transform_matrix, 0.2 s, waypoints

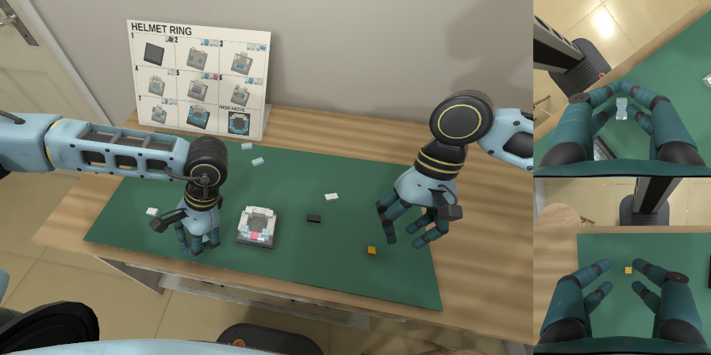R 353 -203 931, -37 1 -93, 1 100 1, 27, tips 19 -22 131, 19 21 131, -19 22 131, -19 -22 131. L 292 202 850, -30 23 -93, 62 79 0, 0, tips 19 5 131, 19 -8 131, -19 -15 131, -19 14 131. Base. Head 10 53. Camera 126 13 1356, 59 10 -80, 17 -98 0
right matrix: -0.928 0.012 -0.371 0.353 0.009 1.000 0.009 -0.203 0.371 0.006 -0.928 0.931; gripper: 0.027; thumb: 0.019 -0.022 0.131; index: 0.019 0.021 0.131; middle: -0.019 0.022 0.131; ring: -0.019 -0.022 0.131
left matrix: -0.729 0.617 -0.297 0.292 0.572 0.787 0.231 0.202 0.376 -0.001 -0.927 0.850; gripper: 0.000; thumb: 0.019 0.005 0.131; index: 0.019 -0.008 0.131; middle: -0.019 -0.015 0.131; ring: -0.019 0.014 0.131
base: 0.000 0.000 0.000
head: 0.175 0.932

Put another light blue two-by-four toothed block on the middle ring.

right matrix: -0.929 0.012 -0.371 0.353 0.008 1.000 0.011 -0.203 0.371 0.007 -0.929 0.931; index: 0.019 0.022 0.131; middle: -0.019 0.023 0.131
left matrix: -0.526 0.820 -0.225 0.304 0.757 0.572 0.316 0.195 0.388 -0.004 -0.922 0.863; gripper: 0.001; thumb: 0.019 0.001 0.129; index: 0.019 -0.003 0.129; middle: -0.019 -0.010 0.129; ring: -0.019 0.010 0.129
head: 0.177 0.932
